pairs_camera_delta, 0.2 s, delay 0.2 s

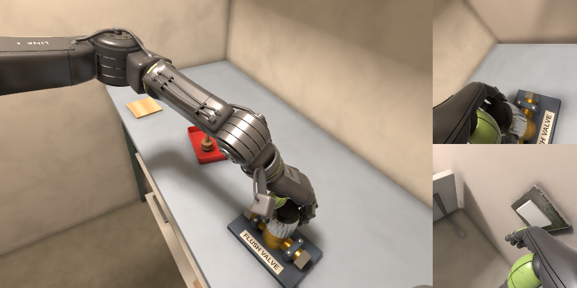R 275 51 186, 60 -46 65, 79 24 -56, 96, tips 15 -12 123, 21 106 124, 4 106 125, -13 107 122, -28 104 102. L 132 147 497, -6 74 67, -100 -2 -6, 50, tips 16 -16 124, 22 -81 125, 4 -81 125, -13 -75 122, -27 -77 109. Camera 1359, 6 -74 -67

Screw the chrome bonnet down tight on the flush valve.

R: position x=+0 y=+0 z=+0 rotation rx=+0.0 ry=+0.0 rz=+0.0 | L: position x=+1 y=-2 z=+0 rotation rx=-1.5 ry=+19.2 rz=+17.2 grip=-15 thumb thumb_x=+2 thumb_y=-31 thumb_z=-8 index index_x=-1 index_y=+20 index_z=-3 middle middle_x=+1 middle_y=+12 middle_z=-2 ring ring_x=+0 ring_y=+1 ring_z=+0 little little_x=+0 little_y=+1 little_z=+0
